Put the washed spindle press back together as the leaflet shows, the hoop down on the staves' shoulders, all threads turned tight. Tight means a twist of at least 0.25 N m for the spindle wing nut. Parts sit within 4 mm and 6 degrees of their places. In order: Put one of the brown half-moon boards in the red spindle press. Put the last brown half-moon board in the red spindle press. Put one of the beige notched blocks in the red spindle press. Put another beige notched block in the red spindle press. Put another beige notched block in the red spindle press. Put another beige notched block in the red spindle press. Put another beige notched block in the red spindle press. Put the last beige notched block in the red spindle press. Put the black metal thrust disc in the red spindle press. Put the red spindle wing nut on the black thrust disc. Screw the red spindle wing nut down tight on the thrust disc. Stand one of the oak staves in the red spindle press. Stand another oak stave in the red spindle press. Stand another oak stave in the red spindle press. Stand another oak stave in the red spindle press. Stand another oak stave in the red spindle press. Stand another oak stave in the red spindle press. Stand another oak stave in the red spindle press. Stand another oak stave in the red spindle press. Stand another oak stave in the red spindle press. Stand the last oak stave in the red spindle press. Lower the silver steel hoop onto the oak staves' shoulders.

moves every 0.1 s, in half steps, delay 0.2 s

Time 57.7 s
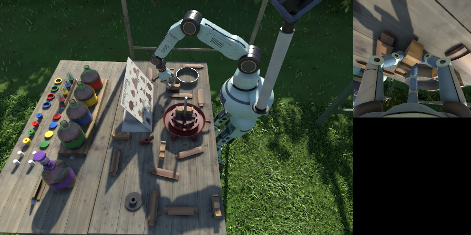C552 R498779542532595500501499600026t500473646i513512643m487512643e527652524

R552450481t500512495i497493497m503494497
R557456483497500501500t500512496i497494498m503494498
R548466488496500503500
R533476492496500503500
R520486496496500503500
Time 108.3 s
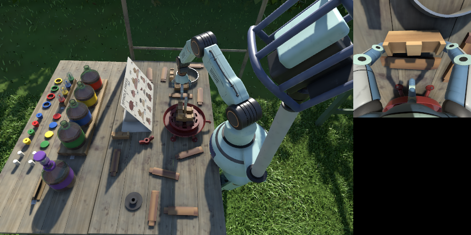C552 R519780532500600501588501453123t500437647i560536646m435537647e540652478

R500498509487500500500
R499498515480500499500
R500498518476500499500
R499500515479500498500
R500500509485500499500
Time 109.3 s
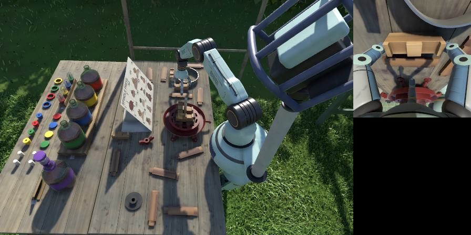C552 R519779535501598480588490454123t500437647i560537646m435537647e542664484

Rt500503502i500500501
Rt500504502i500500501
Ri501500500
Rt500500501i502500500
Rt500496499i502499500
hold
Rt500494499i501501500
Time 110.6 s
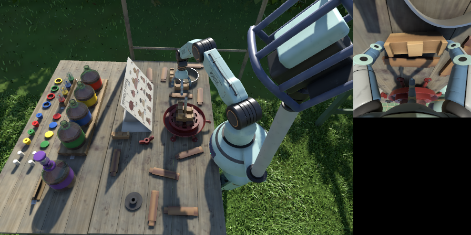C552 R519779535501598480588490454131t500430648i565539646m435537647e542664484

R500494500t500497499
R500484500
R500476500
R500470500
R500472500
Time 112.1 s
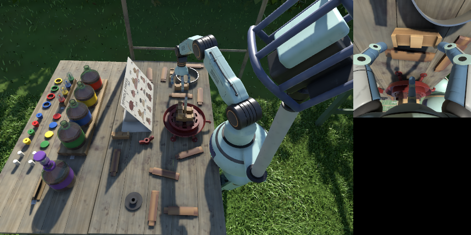C552 R518771536503598481593491466113t500436647i556532647m444532647e542659482

R489492513502412501500t500504500i489494500m510494500
R491494514500408500500t500506500i490494500m510494500
R492498512496408498500t500508500i490494500m510494500
R493498514495406496500t500509500i490494500m510494500
R491500514492408494500t500509500i495497500m509495500
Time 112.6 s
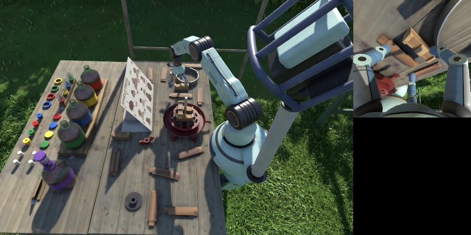C552 R516769539514598489590491542086t500443647i541524647m458524647e538660481

R491502514490408493500t500509500i496498500m505497500
R493504514489410490500t500512500i496498500m503498500
R492504512487420489500t500501499i498499499m503498499
R493506510487432489500t500505499i491495498m508495498
R496504509490450493500t500502500i498499500m502499500
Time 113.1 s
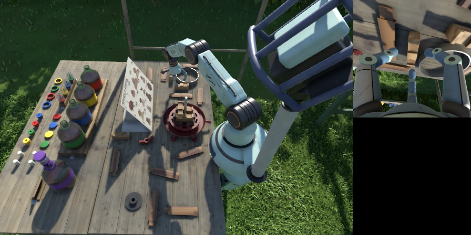C552 R514770543527596499526494596061t500459647i533519647m468519647e533664479

R497502505494470495500t500508499i494496499m506496498
R499500502496484498500t500503500i503502501m496502501
hold
Rt500500501i504502501
hold
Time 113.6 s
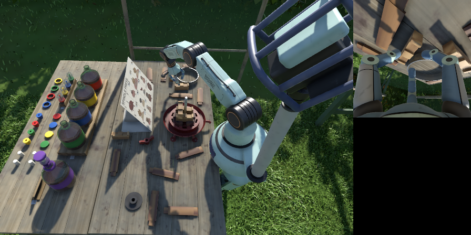C552 R513770545532595502492500600052t500464646i529517646m472516646e531668479

hold
R500508500
R502516501
R503524499501500498500
R503530499
R501536498
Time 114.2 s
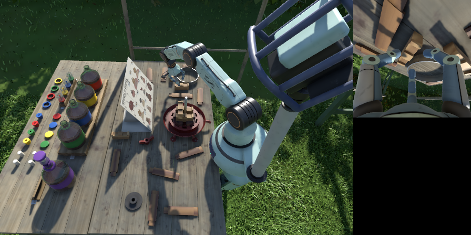C552 R514773545532595502492500600056t500464647i531518647m469518647e531669479

R502534501
R500526500
R500518500
R500510500
hold
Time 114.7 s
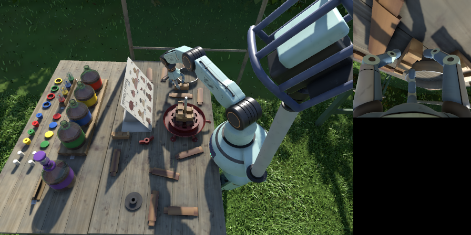C552 R514780545532595503492500600056t500464647i531518647m469518647e530675480

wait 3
Rt500512500i490494500m510494500
Rt500504499i496498499m505497499
Rt500504500i497498500m504498500
Rt500505500i496498500m505497500
Rt500505500i496498500m504498500
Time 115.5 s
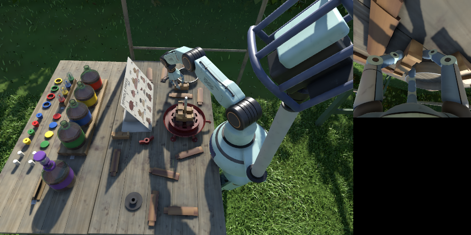C552 R514782545532595503492500600045t500470647i527515647m473515647e530676480

Rt500501500i496498500m504498500
Rt500505498i496497498m505497498
Rt500510496i491493496m510493495
Rt500515494i486491493m514490492
Ri489491494m511490494
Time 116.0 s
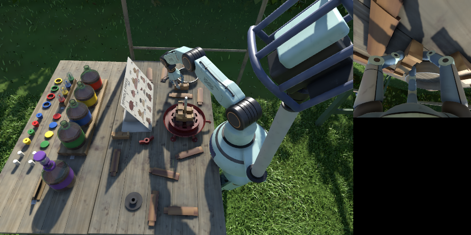C552 R514782545532595503492500600037t500472647i522514646m478514647e530676480

R500496500500502500500t500515495i490491495m510491495
R500488500i493492497
R503476493501506498500i495493497m506491497
R508464479500514496500t500513495i498493498m502492498
R512452461499526493500t500511496i501494499m499493499
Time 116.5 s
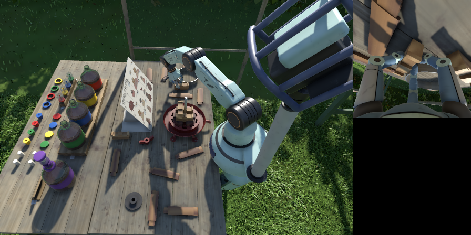C552 R514781545532595503493500600025t500473647i513512643m489512643e530675480

R518442444496540489500t500509497i504495501m497494500
R525436430495550487500t500508497i505496501m495495500
R529436421494556484500t500507497i505496501
R531436417492560485500i505497501m495496501
R532438416489562486500t500508497i502496500m498495500
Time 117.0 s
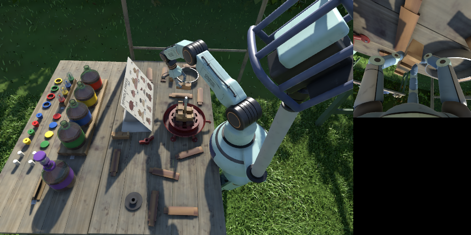C552 R518769535537592493517501599026t500473647i514512644m488512644e531661476

R535444415489562490500t500511497i496495498m504494498
R536448413489564495500t500512496i494494496m507493496
R536452408490568502500
R535460406494568508500i496495498m504494497
R531466399498564513500t500511496i499495499m502494498
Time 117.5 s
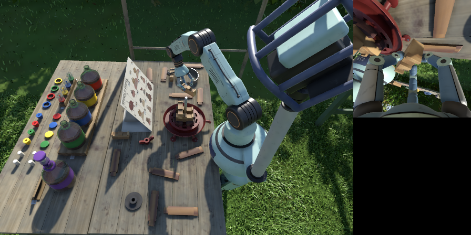C552 R526753511535587465567503574029t500473647i516512644m485512644e537643471

R524470396505562518500m501494499
R517478397509558518500t500510496i500495499
R510488405512550517500i500496500m500494499
R504500424512540512500t500509497
R500510445507528508500
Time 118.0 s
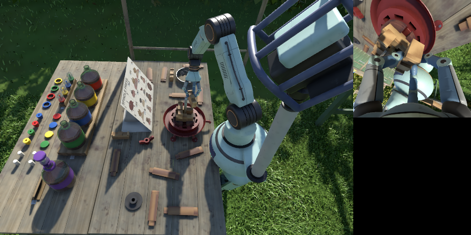C552 R534743481495589455597515518027t500473647i515512644m486512644e552619457

R498516468505516504500i500495499
R496516485i501496499m500494499
R497512496t500508497m499495499
R498506499i502496500
Rt500509497i501496500m499494499
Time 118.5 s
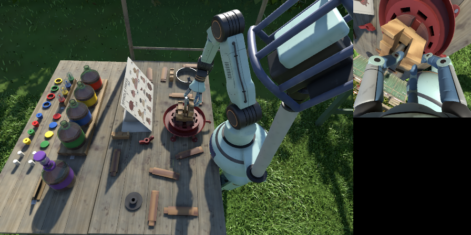C552 R533746468479591465598521497027t500473647i515512644m486512644e555612449

Rt500510496i500495499m501493498
Ri499494498
Ri499494499
Rt500511496i499494499m502493498
Rt500512496i498494499m503492498
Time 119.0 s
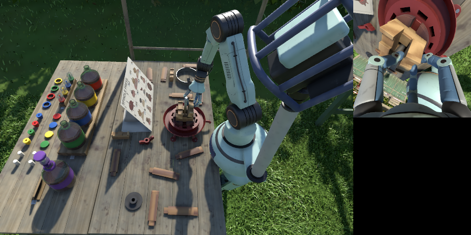C552 R533747468479591465598521497027t500473647i515512644m486512644e555613450

hold
R498502499494500499500m502492498
R495506497485500499500t500511496i499494498m501493498
R493506497484500501500i500495499m500493499
R496504498490500502500t500510497i501495500
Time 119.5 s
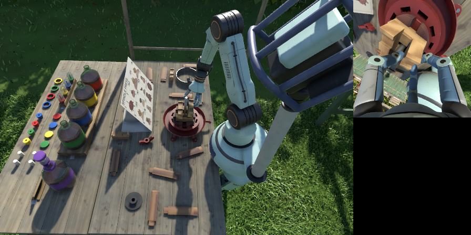C552 R533747467479591463598521497027t500473647i515512644m486512644e554614451

R499504497496500500500m499494499
R501508498
R503508499t500509497i502496499m499494499
R506504501t500508497i503496500m498495500
R504504500499500497500i503497500m497495500
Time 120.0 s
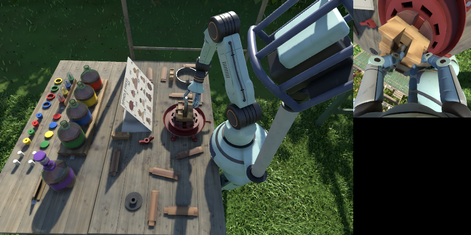C552 R532748467479587456598521495028t500473647i515512644m486512644e553617455

R500506500500500491500
R494506499501500485500i501496500m499494499
R489506499500498478500t500510496i499495499m501493498
R490506502501498480500t500511496i497494498m503493498
R495502502501500489500
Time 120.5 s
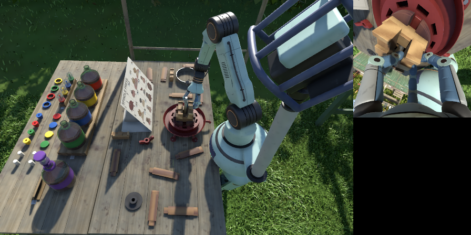C552 R532750467485588456599515495029t500472647i517512644m484512645e551618455

Rm503493498
hold
Rm502494498
Rt500493500i504502499m497502499
Rt500494499
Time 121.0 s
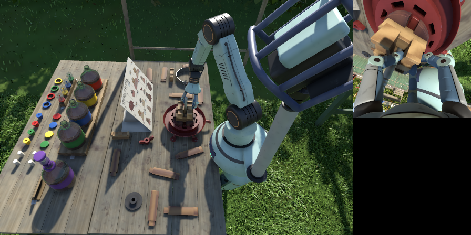C552 R531751467493589456600505495028t500472647i516512644m485511644e548619455

Rt500494499m496502499
Rt500496500i504502499m496502499
Rt500499501i505503500m496502500
Rt500502500i508503502m492503502
Rt500503500i508503502m491503502
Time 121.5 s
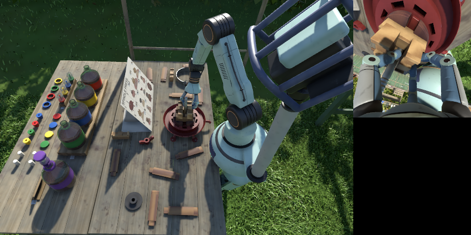C552 R531751467493589456600505495040t500465646i520514643m481514643e548619455

Ri506502502m491503502
Ri504501502m491504502
Rm492504502
hold
hold
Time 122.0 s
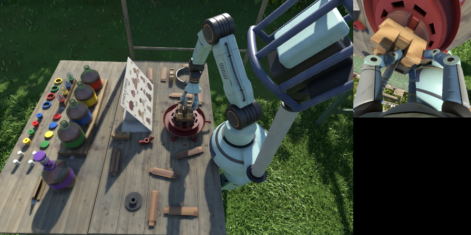C552 R531751467493589456600505495053t500468647i530518646m468519646e548619455

hold
R500492500
R498482499
R498468499
R498456499
R496444503500496500500
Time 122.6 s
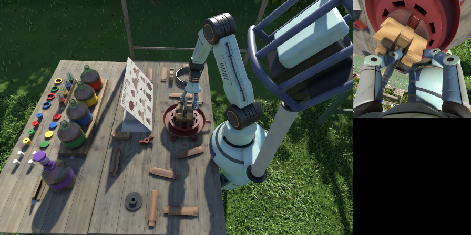C552 R531749467493589456600505495056t500468647i530518646m465521647e549618453

R494434508501488498500
R484430515504472495500
R473430523507456495500
R462426533506438492500
R455426538503426488500
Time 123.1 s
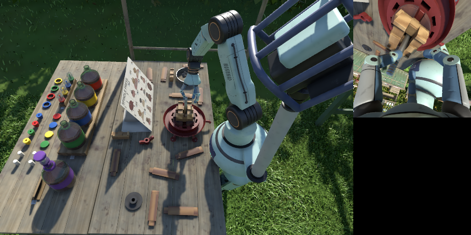C552 R529733468499590457600504506056t500468647i530518646m465521647e552610443

R451426541498420486500
R449432537493420483500
R446450520488428483500
R443470499487440485500
R441498471489456490500
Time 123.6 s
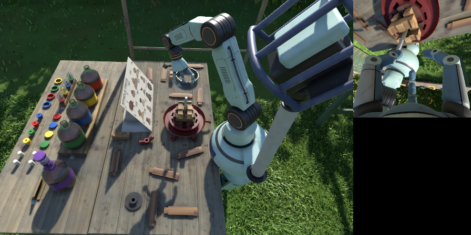C552 R519712478534589470574494567056t500468647i530518646m464521647e543612439

R438522445494470495500
R436540427496480498500
R436548416496484503500
R436552411496486503500
R435550413496488503500
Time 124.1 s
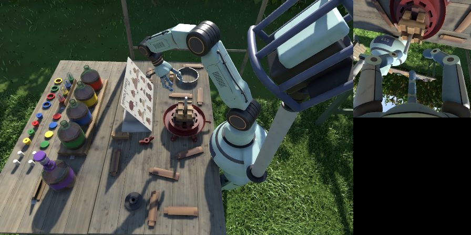C552 R502713469552583481542495590057t500468647i530518646m464521647e530618435

R434552412496486503500
R435550415496486503500
R434550412496486503500
R435550413496488503500
R435552413496488503500
